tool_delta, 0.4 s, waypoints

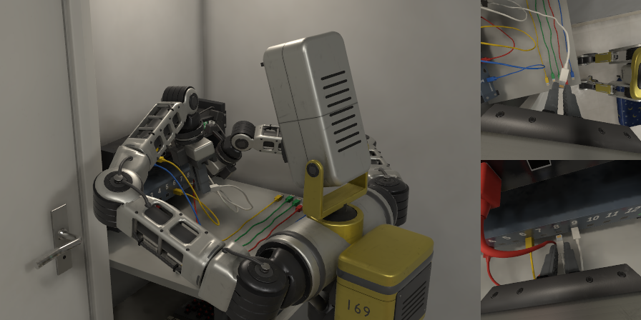R -105 740 1715, -55 76 34, 52 0 85, 13. L -80 605 1382, 20 97 14, 55 1 -83, 10. Base. Camera 832, 0 37 93, 100 0 0

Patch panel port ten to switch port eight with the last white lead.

R511501510500501501487 L500500500500500500490 B500500500
